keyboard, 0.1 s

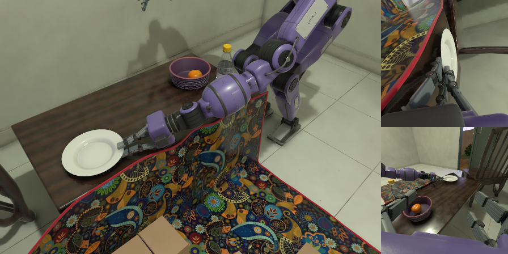R -149 476 1306, -14 26 -96, -95 25 20, 128. L -216 711 678, -91 36 -20, -36 -93 -8, 1. Camera 745, 0 68 73, 100 0 0

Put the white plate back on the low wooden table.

L> d1 z18
